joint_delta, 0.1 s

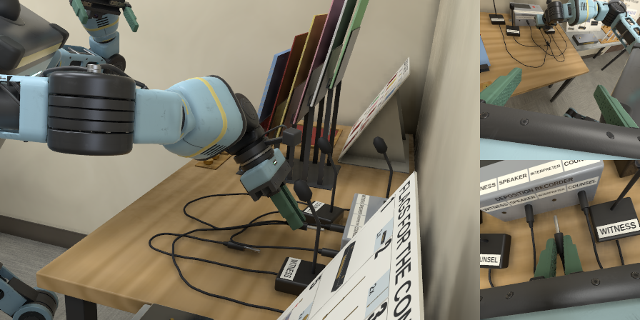R joints 128 31 -105 90 -124 75 91, 679 -212 64, 56 -24 -79, -40 -92 0, 12. L joints 90 60 9 143 120 -85 -149, 302 202 354, 39 -77 -50, -84 -52 14, 110. Torso joints 337. Camera 489 -965 434, 11 94 -33, 99 -9 6

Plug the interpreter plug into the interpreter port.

R484495497470489478489488 L498500502501500500499500
